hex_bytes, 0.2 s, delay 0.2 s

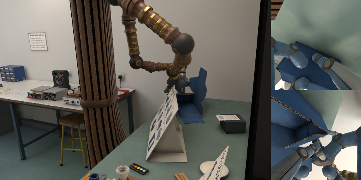R 297 496 1695, 25 66 70, -23 -67 71, 14, tips 0 0 179, 34 0 132, 0 34 132, -34 0 133. L 349 592 1789, -8 82 -57, 37 55 75, 17, tips 0 0 179, 34 0 132, -2 -37 131, -98 1 179. Base. Camera 629, -1 27 96, 100 5 0

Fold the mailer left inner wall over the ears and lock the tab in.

856750894800800800ED4800800800800800800800800800800800800800800800800800800EC7800800800800800800800800800800800800800800800
